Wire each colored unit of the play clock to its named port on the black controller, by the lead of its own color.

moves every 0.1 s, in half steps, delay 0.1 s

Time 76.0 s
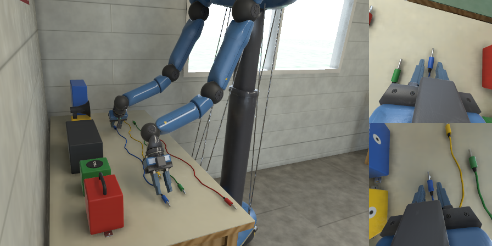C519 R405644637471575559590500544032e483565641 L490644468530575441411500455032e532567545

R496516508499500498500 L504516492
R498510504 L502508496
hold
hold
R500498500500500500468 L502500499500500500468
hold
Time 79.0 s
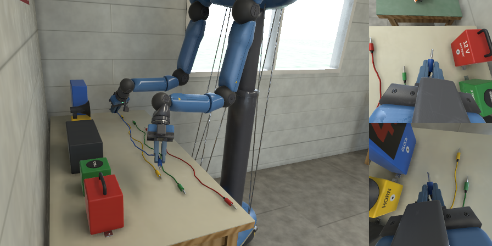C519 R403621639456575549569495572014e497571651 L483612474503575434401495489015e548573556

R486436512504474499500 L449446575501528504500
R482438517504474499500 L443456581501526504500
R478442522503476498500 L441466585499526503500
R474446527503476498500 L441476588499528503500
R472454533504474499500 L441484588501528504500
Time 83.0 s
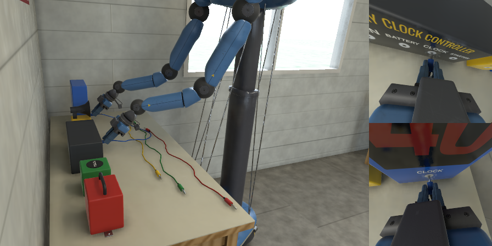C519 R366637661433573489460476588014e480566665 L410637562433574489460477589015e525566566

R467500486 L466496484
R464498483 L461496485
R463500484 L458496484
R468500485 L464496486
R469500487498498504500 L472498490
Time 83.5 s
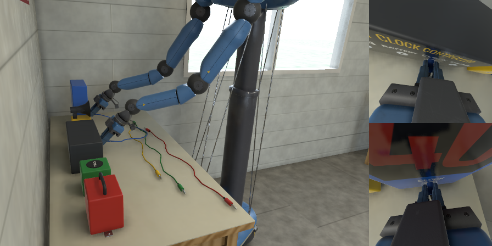C519 R362637660434575490460476588014e473562664 L406637560435575490460477589015e517562566

hold
hold
R484500494 L485498496
R497500499 L497498502
R504500502 L504498502
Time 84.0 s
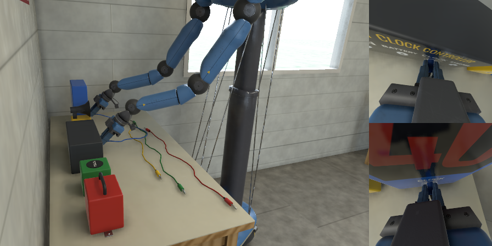C519 R362637660434574490460477589014e473563664 L406637560434575490460477589015e517563565

R508502502 L508498504
hold
L507498503
hold
R507500500
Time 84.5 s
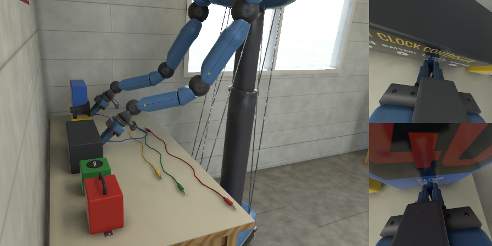C519 R362637660433573489460476588014e476564664 L406637560433573489460477589015e520564566

hold
hold
R504496502500500500500 L504496502
hold
R504496502 L504496502
hold
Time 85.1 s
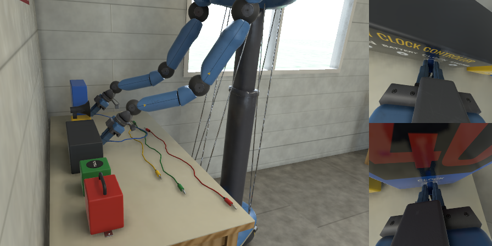C519 R362637660433573489460476588014e476564664 L406637560433574489460477589015e520564566

R503498501 L503498501
hold
hold
hold
R501498502500500500518 L501498502500500500517
hold
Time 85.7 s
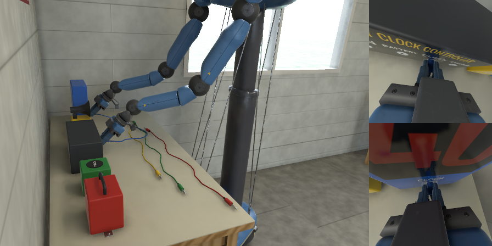C519 R362637660433573489460476588014e476564664 L406637560433574489460477589015e520564566

hold
hold
hold
hold
hold
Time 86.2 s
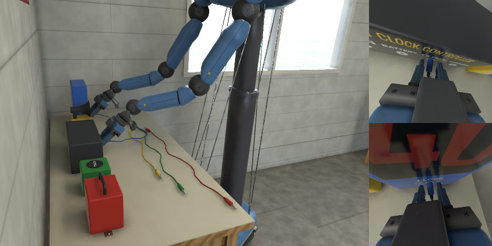C519 R362637660433573489460476588032e475564665 L406637561433574489460477589032e519564566

R511494502 L513490501
R527484504500502500500 L532478501500498500500
R533478507499512498500 L545470496500488500500
R533474509496524498500 L549468487497476499500
R531474511494532499500 L549470479494470499500
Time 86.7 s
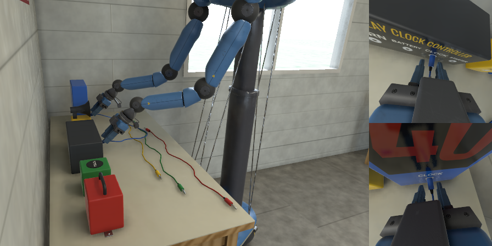C519 R366634661433574491463477590032e482567664 L412633560434574487456477587032e528568566

R528478510494534499500 L547474476495468496500
R527480511496534498500 L546480472495466496500
R528482513496534498500 L547482469495466496500
R531482513494534499500 L550484467495468496500
R535482513494536502500 L550484467498468497500
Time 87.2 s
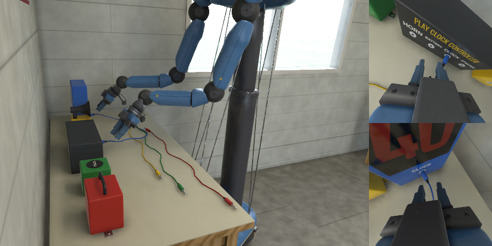C519 R374628664434575507490481598032e492571662 L424627554442574466434481573032e538571567

R536482514496536501500 L553488467498468497500
R535486513496534501500 L550490467497468495500
R535488513496534501500 L552492466498468494500
R536492514496534501500 L552494466498466494500
R536492514494534502500 L550494467497466495500
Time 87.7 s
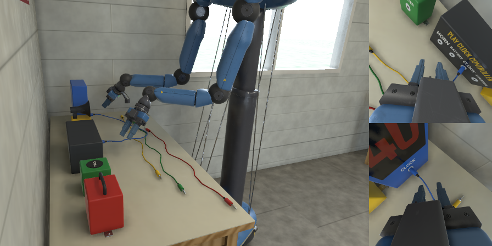C519 R384624668440575527526486596032e499572661 L440623544460576448413486547032e543572567

R538494513494534502500 L550496467498468494500
R539496512496534501500 L552498466498468494500
R538498513496534501500 L553500464498468494500
R538502513496534501500 L553504467501468494500
R539504512497534502500 L551504468501468494500
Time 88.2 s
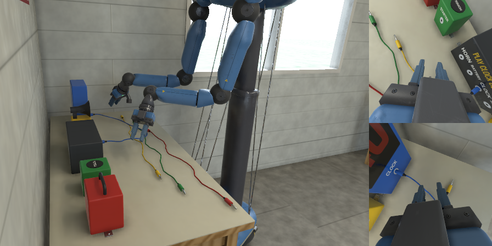C519 R395622672450576541556492583032e503573661 L454622535483576438402492517032e544573566

R540506514495534503500 L550506467501466494500
R538508513495534503500 L551510468501466494500
R535512513497534502500 L550514471501468494500
R534518511497534502500 L549520472501468494500
R530524509497532502500 L541524475502470496500
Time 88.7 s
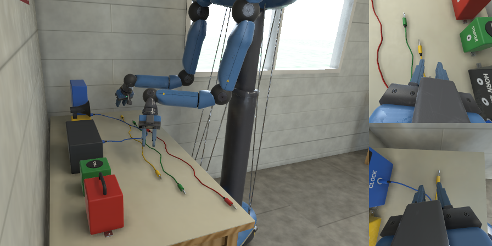C519 R404624675462577552578496563032e505573661 L467624527504577437401496489032e545573565

R523530506497528502500 L529526483502472496500
R513526506498520501500 L518524491501478497500
R507518503498512501500 L508516497501488497500
R503510501498506501500 L503508501
L500502500500498500500
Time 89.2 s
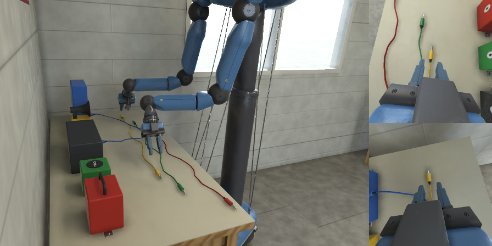C519 R411631677475578558591499540032e503573660 L476631522523578441407500464032e541572563

hold
L500500500
R500500500
hold
hold
R494508506 L503508493
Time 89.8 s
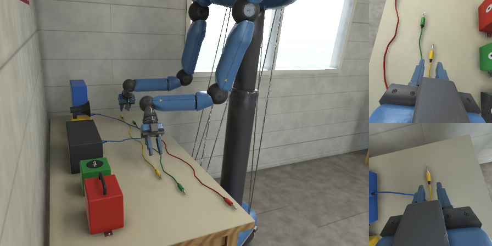C519 R411632677475578558592500540032e502573660 L476632522523578442407500463032e541572563

R487522516 L505522482
R482530524 L506532477
R482534524 L505534475
R485536524 L505534475501498502500
R485534524 L508532476
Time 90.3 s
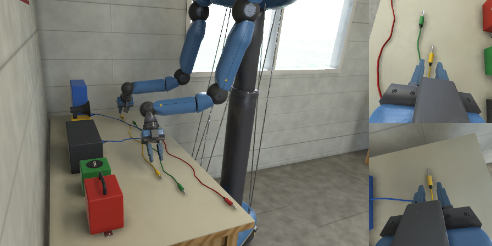C519 R408637681475578558592500540032e498572660 L477637518524578442407500463032e540572562

R489532524 L508530480
R493528519501502502500 L508528483500498500500
R494522513 L506524487
R496516508500500500500 L503516491
R498508504 L502508496
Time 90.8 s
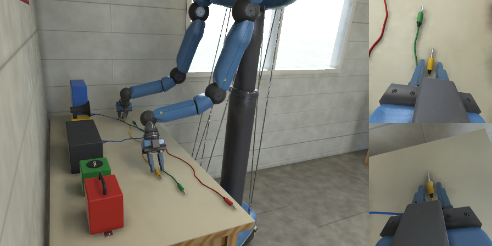C519 R404646688475577558592500539032e492571661 L479647512524578442408500461032e538571560

L502502499
hold
R502500499500500500468 L500500500498500501469
L500500500
R500500500
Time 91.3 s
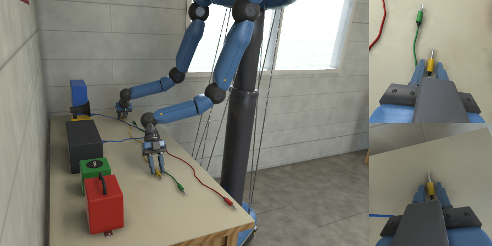C519 R404648688476578558592500539032e492570661 L480648511524578442408500461032e538571560

hold
hold
hold
hold
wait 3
R500478500500492500500 L499478498500508500500
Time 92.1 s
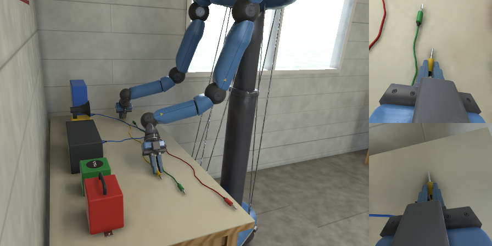C519 R404648688476578558592500539014e491570661 L480648511524578442408499461015e538571560

R497454499500484500500 L497454499500516500500
R496430498500476500500 L494430499500524500500
R496412493500470500500 L492412498498530501500
R492400488502464499500 L487406499499534503500
R489394481502462499500 L484406501499536503500
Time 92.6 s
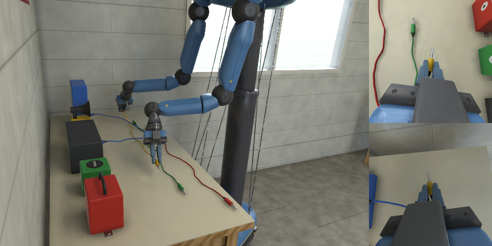C519 R403636687468578554585500552014e502573662 L478636511515578439403499475015e548573562

R486396468502464499500 L476408504498536501500
R484402455502464499500 L468410507498536501500
R484410441502462499500 L460414512499536503500
R486420428500462500500 L456418520499536503500
R487438412500462500500 L442430529501536502500
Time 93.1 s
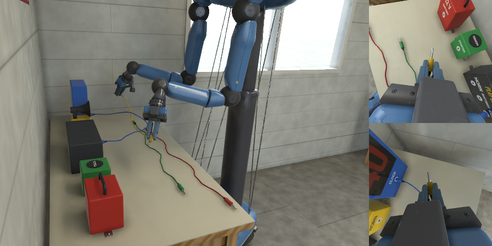C519 R400605676450578538559498581014e508574662 L470608513489578438401496513015e555574564

R490458398502462499500 L431446537501536502500
R490484391502462499500 L425474546501536502500
R492508390500464500500 L422506549502536503500
R495534395500464500500 L428538548502536503500
R498554403500462500500 L440560543502536503500
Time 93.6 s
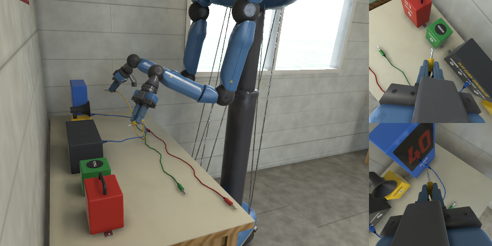C519 R397597649440577519526497596014e506573660 L452597524468578446411495546015e547573564

R501572415500462500500 L454576536502536503500
R503586428500462500500 L465586531502538503500
R501596444500462500500 L472590523502538503500
R499600455500462500500 L478592517504536502500
R496592469500462500500 L483588511504536502500
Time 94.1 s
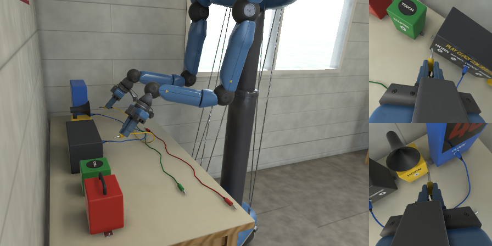C519 R397617626437577497490495599014e508574659 L438618533449578462433492574015e548573564

R494580480500464500500 L486578507503534501500
R490558485500470500500 L485558503503530501500
R488538489500476500500 L484538498501524502500
R488520493500486500500 L488520496501512502500
R491508497 L489506495
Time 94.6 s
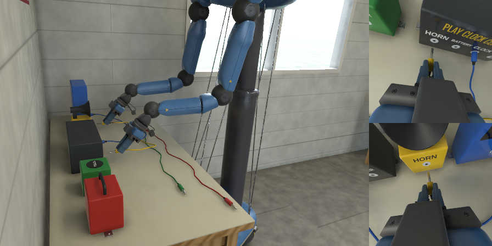C519 R395636620441577478460495592014e504573658 L433636535440578481458490590015e545573562

L496502498
R499498498
hold
R500500500 L500498500
hold
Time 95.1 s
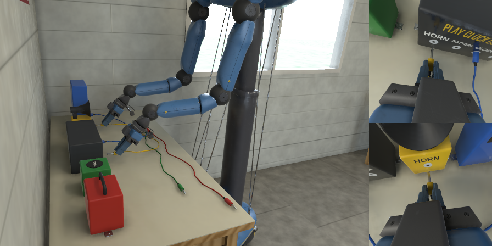C519 R394637619441577477459495591014e502573658 L432637534439577482459489590015e543572561

hold
R492500498499500498500 L493500497500502500500
R483500497 L488500496500504500500
R482500495 L486498493
R486500493 L486498493
